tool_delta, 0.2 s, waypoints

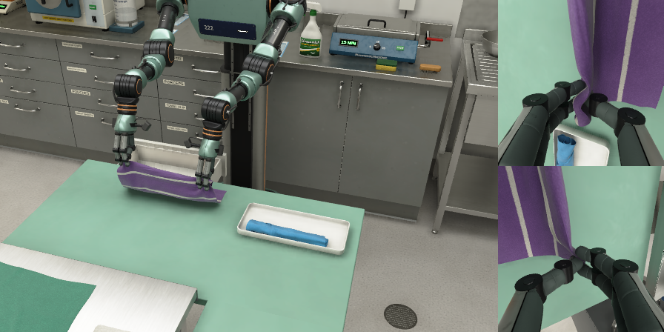R -381 896 1390, -7 90 -42, -27 -42 -87, 0, tips 0 -6 144, 12 2 147, -12 2 146. L -129 943 1335, -16 93 -34, 27 37 89, 0, tips 0 7 146, 12 -3 147, -12 -5 148. Base. Camera 1884, 1 55 84, 100 -1 0

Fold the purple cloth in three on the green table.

R499497499501500500500t500523486i500481489m500483490 L500501500t500472483i500522488m500523488 B500500500
